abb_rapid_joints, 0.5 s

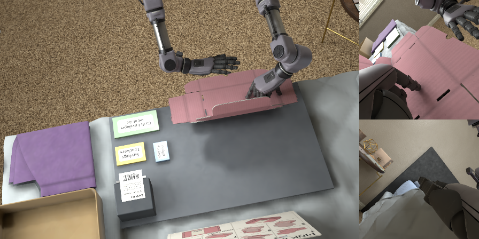R joints -4 -2 51 89 -65 -140, 267 -12 621, 29 54 -79, 12 80 59, 29, tips 55 104 74, 30 143 97, 5 153 102, -20 145 98, -44 122 85. L joints 16 -8 68 31 -81 -100, 472 99 728, 14 -2 -99, 9 100 -1, 71, tips 15 12 123, 26 -105 125, 5 -44 74, -11 -40 67, -27 -38 60. Torso joints 595. Base. Camera 1310 -291 2216, -49 4 -87, 24 97 -9
T_ROB_R: MoveAbsJ [-3.9,-1.8,51.4,88.8,-64.6,-140.1], vmax, fine, tool0;
T_ROB_R: g_MoveTo 29.4;
T_ROB_R: Set_thumb [55.1,103.9,74.2];
T_ROB_R: Set_index [30.3,143.3,97.0];
T_ROB_R: Set_middle [5.0,153.3,101.9];
T_ROB_R: Set_ring [-20.1,144.7,97.7];
T_ROB_R: Set_little [-44.3,122.2,85.3];
T_ROB_L: MoveAbsJ [16.4,-7.9,68.2,30.7,-80.8,-99.8], vmax, fine, tool0;
T_ROB_L: g_MoveTo 71.1;
T_ROB_L: Set_thumb [15.0,12.1,123.0];
T_ROB_L: Set_index [25.8,-104.5,124.7];
T_ROB_L: Set_middle [5.0,-43.5,74.3];
T_ROB_L: Set_ring [-11.3,-39.8,66.5];
T_ROB_L: Set_little [-27.0,-37.6,59.6];
Set_torso [595.1];
Set_base [0.0,0.0,0.0];

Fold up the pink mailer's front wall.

T_ROB_R: MoveAbsJ [-8.5,-3.9,68.8,77.8,-64.1,-124.7], vmax, fine, tool0;
T_ROB_R: g_MoveTo 28.9;
T_ROB_R: Set_thumb [55.2,103.9,74.2];
T_ROB_R: Set_index [30.1,143.3,97.0];
T_ROB_R: Set_middle [5.0,153.1,102.4];
T_ROB_R: Set_ring [-20.3,144.2,98.2];
T_ROB_L: MoveAbsJ [15.8,-7.7,66.8,30.5,-79.3,-100.8], vmax, fine, tool0;
T_ROB_L: g_MoveTo 70.7;
T_ROB_L: Set_thumb [15.6,11.9,123.3];
T_ROB_L: Set_index [25.5,-105.0,125.1];
T_ROB_L: Set_middle [5.0,-44.1,74.4];
T_ROB_L: Set_ring [-11.3,-40.4,67.3];
T_ROB_L: Set_little [-27.1,-37.3,60.0];
Set_torso [594.0];
Set_base [0.1,0.0,0.0];
